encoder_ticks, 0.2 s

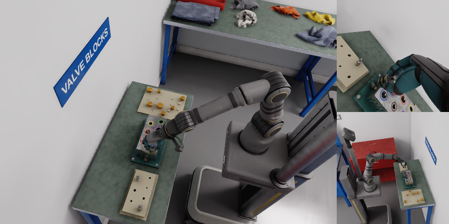R joints -40 15 -12 106 -20 25 36, 497 220 169, 0 1 -100, 99 16 0, 18, tips 13 24 104, 20 54 105, 6 54 105. Torso joints 581. Base. Camera 391 686 1018, 8 -62 -78, -97 -24 9
1593,2220,1911,3254,1816,2334,2458,18,13,24,104,20,54,105,6,54,105,581,0,0,2048

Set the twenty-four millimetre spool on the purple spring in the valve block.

1713,2161,1935,3305,1918,2319,2271,3,14,37,100,19,48,104,5,49,103,581,0,0,2048
